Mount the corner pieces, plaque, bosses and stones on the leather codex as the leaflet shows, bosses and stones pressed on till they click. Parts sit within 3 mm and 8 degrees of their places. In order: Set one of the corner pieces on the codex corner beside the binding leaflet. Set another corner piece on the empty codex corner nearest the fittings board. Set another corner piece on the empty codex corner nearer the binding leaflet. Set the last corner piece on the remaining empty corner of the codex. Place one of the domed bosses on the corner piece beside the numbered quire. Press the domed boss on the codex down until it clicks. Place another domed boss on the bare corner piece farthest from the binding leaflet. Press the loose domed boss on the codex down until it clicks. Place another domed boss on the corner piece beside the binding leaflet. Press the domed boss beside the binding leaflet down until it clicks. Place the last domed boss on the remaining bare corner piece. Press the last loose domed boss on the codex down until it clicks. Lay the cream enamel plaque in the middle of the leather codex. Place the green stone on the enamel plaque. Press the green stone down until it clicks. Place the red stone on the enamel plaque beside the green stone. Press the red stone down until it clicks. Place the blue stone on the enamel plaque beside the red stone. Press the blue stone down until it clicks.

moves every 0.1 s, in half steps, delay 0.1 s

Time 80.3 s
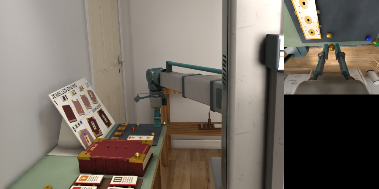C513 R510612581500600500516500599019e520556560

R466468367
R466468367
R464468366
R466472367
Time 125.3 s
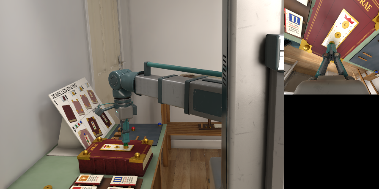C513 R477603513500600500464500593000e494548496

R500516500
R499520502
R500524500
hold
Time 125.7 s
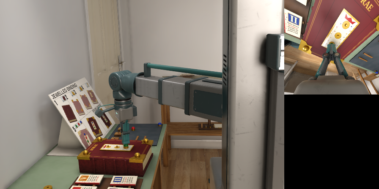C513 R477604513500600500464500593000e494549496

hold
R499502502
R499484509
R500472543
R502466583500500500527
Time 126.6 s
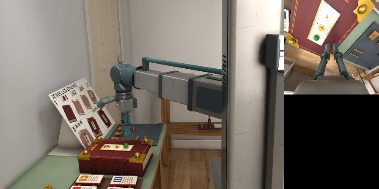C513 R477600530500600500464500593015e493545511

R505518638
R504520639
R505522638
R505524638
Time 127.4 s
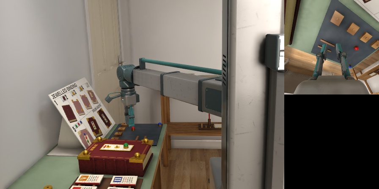C513 R479607576500600500464500593027e492551555

R504526628
R505528616
R501530585
R501532556
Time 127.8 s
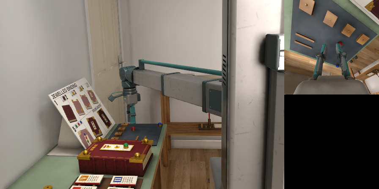C513 R479611598500600500464500593027e491554577

R501526527
R501518510
hold
hold
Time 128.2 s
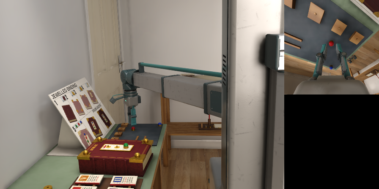C513 R480616606500600500464500593027e491559584

hold
R503510499
R504520501
R504532501
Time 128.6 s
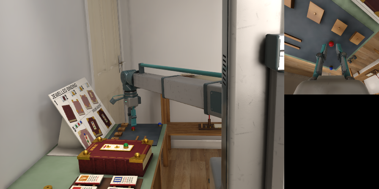C513 R480617605500600500464500593027e491559583

R503536499
R501530498
R500522500
R500510500
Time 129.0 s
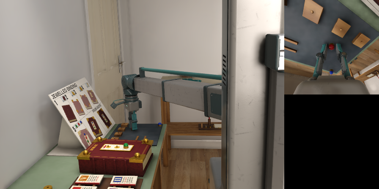C513 R480623605500600500464500593027e492564583

hold
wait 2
R500500500500500500487
hold
hold
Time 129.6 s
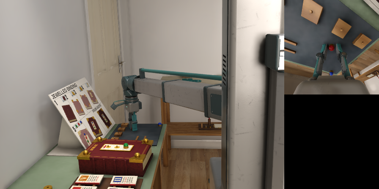C513 R480623605500600500464500593027e492565583

hold
hold
hold
R500500500500500500495
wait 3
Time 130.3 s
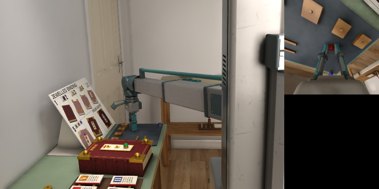C513 R480623605500600500464500593018e492565583

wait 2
R500480500
R498460492500500500490
R494440465
R490436428
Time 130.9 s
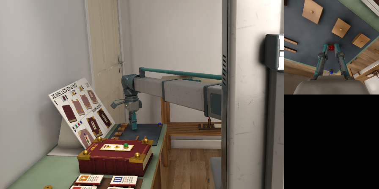C513 R480621605500600500464500593017e492563583

R485444396
R484454376
R484464369
R483470366
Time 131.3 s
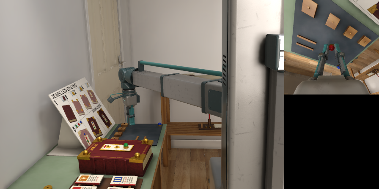C513 R478611591500600500464500593017e491554569

R482470368
R480468367
R482470368
R481472365
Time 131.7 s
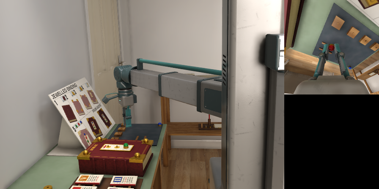C513 R475606569500600500464500593017e489550548

R481478365
R481482365
R482488364
R481492365
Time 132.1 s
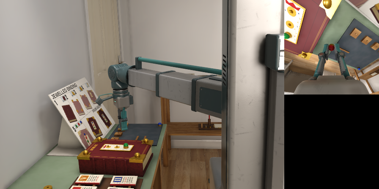C513 R472602546500600500464500593017e488546526

R484498372
R485500385
R488504410
R490506436
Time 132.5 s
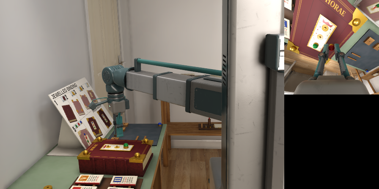C513 R469601524500600500464500593017e487545506

R494510465
R497510483
hold
hold
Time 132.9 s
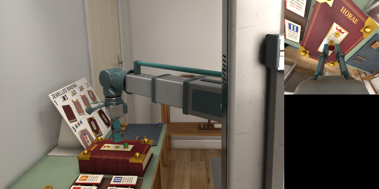C513 R468602516500600500464500593017e486547498

hold
R500502500
R500506500
R500510500
R500512500
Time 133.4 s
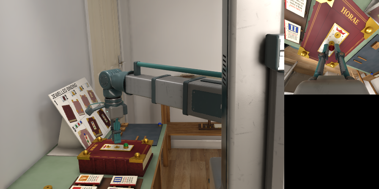C513 R468603516500600500464500593017e486547498

R500514500
R500514500
R500514500
R500514500
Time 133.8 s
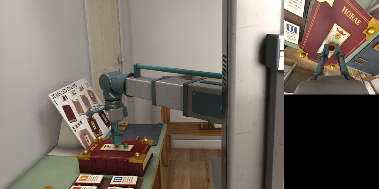C513 R468605516500600500464500593017e486549498

R500514500
hold
hold
R500506500
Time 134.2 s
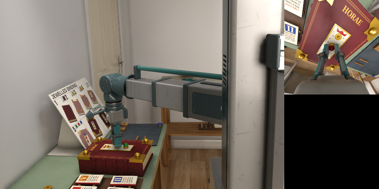C513 R468607516500600500464500593017e486551498

hold
hold
R500500500500500500510
hold
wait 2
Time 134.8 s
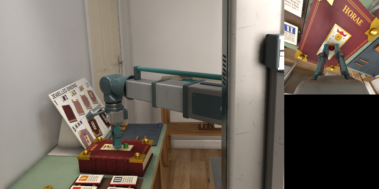C513 R468607516500600500464500593018e486551498

hold
hold
R500492500
R500480500
R500472500500500500473
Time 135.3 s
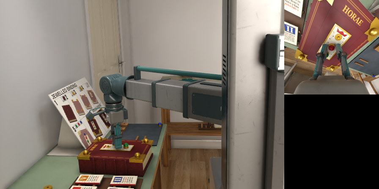C513 R468607516500600500464500593027e486551498

R498476499
R498484499
hold
R500500500
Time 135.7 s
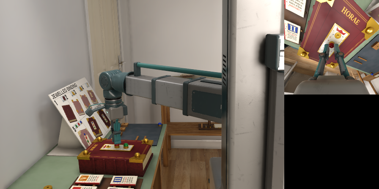C513 R468603515500600500464500593008e486548498

R500508500
R500516500
R500518500
R500518500
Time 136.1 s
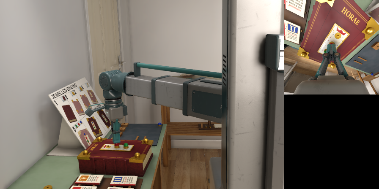C513 R468604515500600500464500593000e486548498

R499522502
R499522502
hold
hold
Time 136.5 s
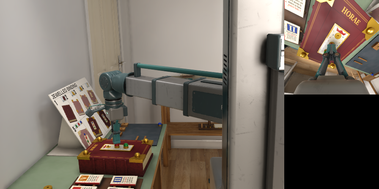C513 R468604515500600500464500593000e486549498

R499504502
R502486508
R516472537
R533464570500500500527
R549476600
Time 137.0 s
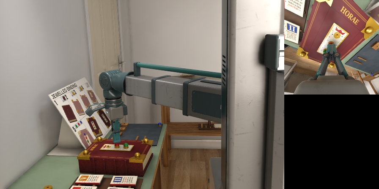C513 R468603517500600500464500593000e486547500

R552496616
R555510623
R555514623
R558516622
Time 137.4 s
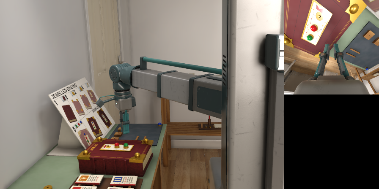C513 R477600535500600500464500593019e493545516

R556516621
R556516621
R555518623
R557518624
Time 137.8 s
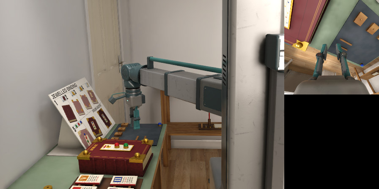C513 R486603555500600500464500593027e500547535

R557520624
R556518621
R556520621
R556518621
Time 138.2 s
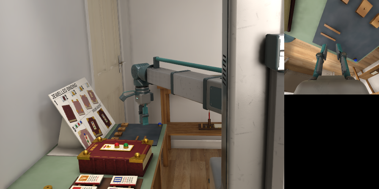C513 R496606576500600500464500593027e507550554

R558520622
R555518623
R555518620
R552520614
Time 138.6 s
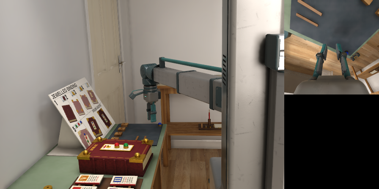C513 R505609597500600500464500593027e515553574

R545524599
R533528573
R522528546
R512522522
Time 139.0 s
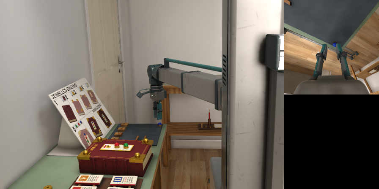C513 R513613614500600500464500593027e521556591

R504514508
R501508503
hold
hold
